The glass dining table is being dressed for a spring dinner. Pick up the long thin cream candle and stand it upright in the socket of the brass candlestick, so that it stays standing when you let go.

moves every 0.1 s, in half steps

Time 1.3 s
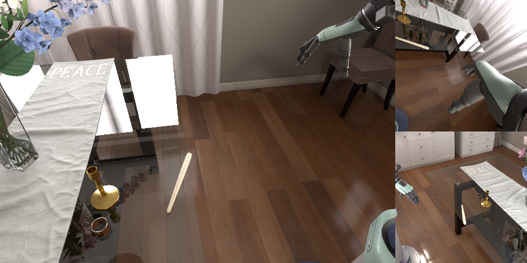C543 R585576394500600500420500560096t515488623i521606624m504606625r487607622l472604602e663518301

Rt500501500i500499500m500499500r500499500l500499500
R489504496t500512501i500488501m500488500r500488500l500491505
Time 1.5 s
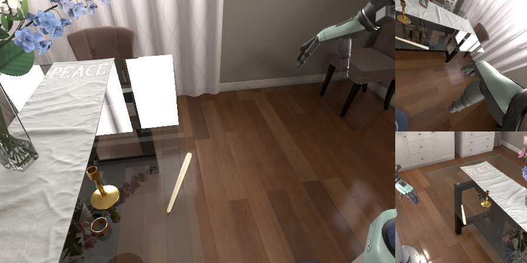C543 R585576394500600500420500560096t515489623i521604625m504605625r487606622l472603603e663518301

R471512493500498500500t500512501i500486501l500492504
R444524486500496500500t500514501i500487500m500488500r500489500
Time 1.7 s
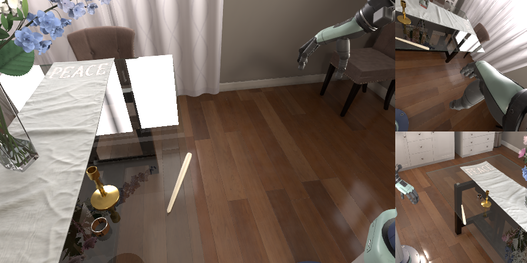C543 R583577394500600500420500559080t515499624i521593625m504595625r487596622l472596607e662518302

R420534482500494500500t500513500i500488500m500488500r500488500l501489503
R399542476500494500500t500512500i500489500m500488500r500488500l500489502
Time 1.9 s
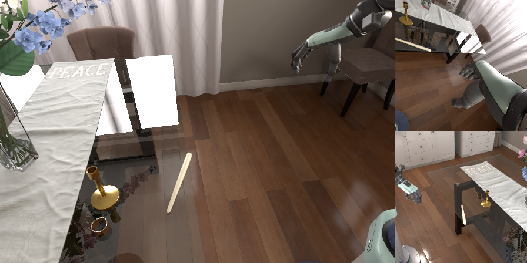C543 R577580392500600500419500558065t515507625i521586625m504588625r488588622l473588609e659517303

R383550471500492500500t500505500i500495500m500490500r500490500l500495501
R372556467500492500500t500504500i500497500m500495500l500499499
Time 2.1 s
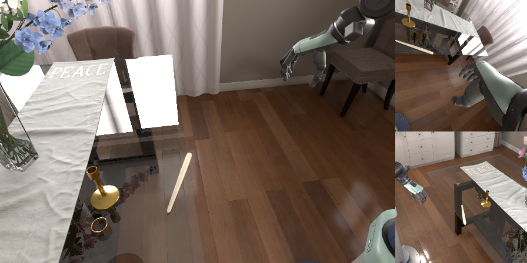C543 R568583390500600500417500556056t515511624i521582625m504582625r488582622l473585610e654516304

R368560467500490500500t500504500i500497500m500499500l500499499
R366562466500490500500t501514499i500492500m500498500
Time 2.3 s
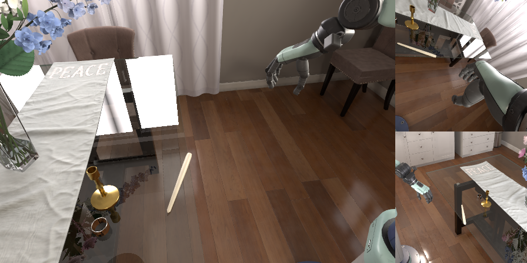C543 R557588388501600500416501554052t515514624i521580625m504581625r488581622l473584609e647515306

R366564466500490502500t500504500i500497500
R365566468500490502500t500497500i500502500m500499500
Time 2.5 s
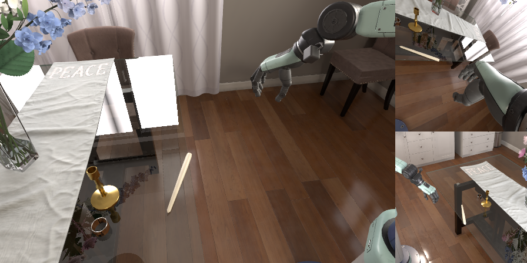C543 R547593385501600500415501552044t515519624i521577625m504580625r488581622l473583609e639515308

R366568466500490502500
R369570469500490500500
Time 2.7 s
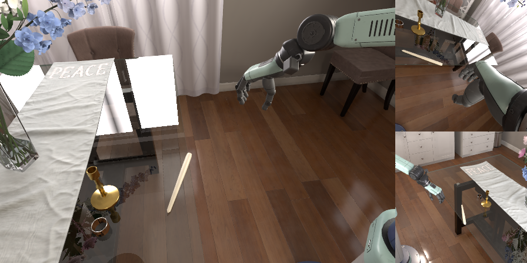C543 R537598383501600499413501550051t515514624i521580625m504580625r488581622l473583609e630516309

R370572467502490500500
R371576469502488502500
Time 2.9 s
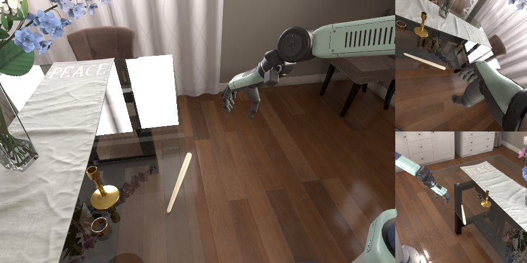C543 R527603381501600500412501547052t515513624i521580625m504580625r488581622l473583609e621517310

R374578468500488502500
R377584470500486502500
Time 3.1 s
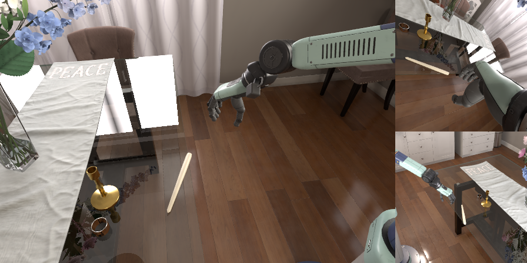C543 R517609378500600500410500544052t515513624i521580625m504580625r488581622l473583609e613520312

R379586471500486502500
R383592471500486502500e393550522
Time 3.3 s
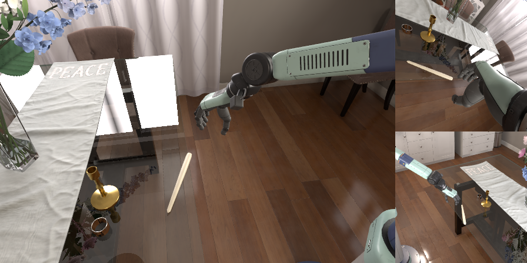C543 R508616376500600500409500541052t515513624i521580625m504580625r488581622l473583609e604523314

R387596472500484502500
R395604473500482500500
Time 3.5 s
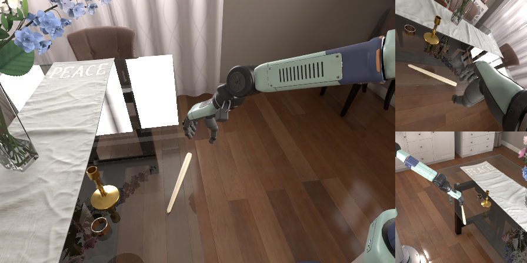C543 R499623374500600500407500537052t515513624i521580625m504580625r488581622l473583609e596527315

R403612475500480500500
R418614480500482500500
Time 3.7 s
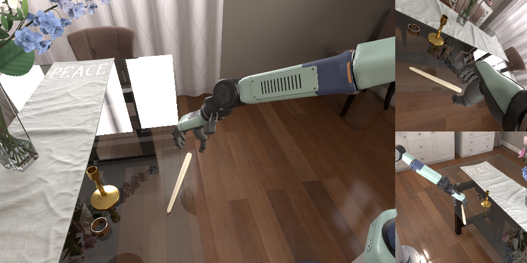C543 R492632372501600500405501532052t515513624i521580625m504580625r488581622l473583609e589532318

R436612485500482502500
R457596490
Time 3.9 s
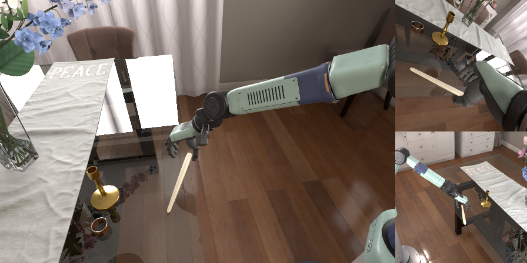C543 R487640371501600500404501527052t515513624i521580625m504580625r488581622l473583609e583537322

R476580496502492502500
R488554498
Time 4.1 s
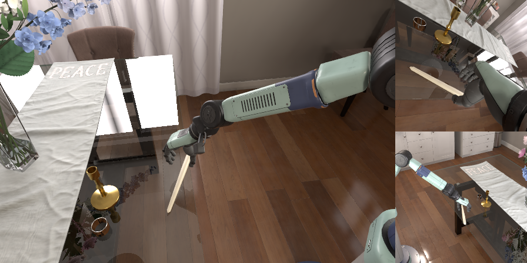C543 R485646371500600500403500525052t515513624i521580625m504580625r488581622l473583609e580540325

R496532499
hold
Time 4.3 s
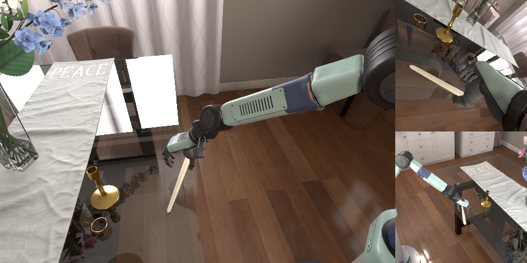C543 R484649371500600500403500525052t515513624i521580625m504580625r488581622l473583609e579541327

hold
hold
R500502500t500501500i500499500m500499500r500499500l500498500
